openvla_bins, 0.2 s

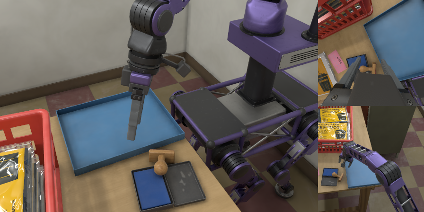R -55 45 676, -17 88 44, 10 -43 90, 62. Camera 564, -1 -78 -62

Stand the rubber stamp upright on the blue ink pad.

134 132 124 134 107 111 200
